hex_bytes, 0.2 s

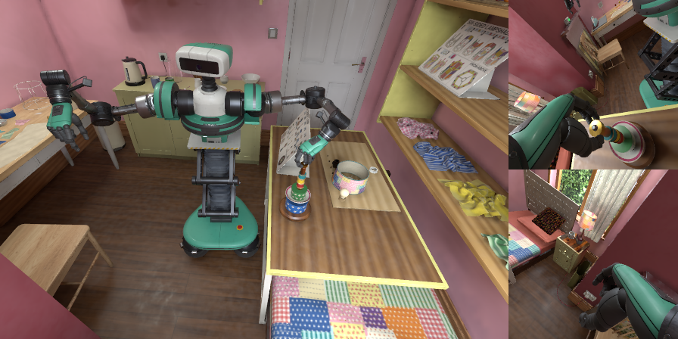R -597 496 718, 17 99 1, 12 -1 -99, 39, tips 15 10 125, 15 83 126, 6 44 74, -10 40 66, -21 39 59. L 233 625 797, 0 100 1, 94 0 35, 25, tips 16 -25 124, 24 -65 126, 6 -65 125, -10 -43 56, -22 -42 51. Base. Camera 1705, 2 64 77, 100 -3 0

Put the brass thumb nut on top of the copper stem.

8008008008008008009868008008008008008008008008008008008008008008008008037FE7F37F93F4B8D8008268008007E38018007E4801800800800800800800800800800
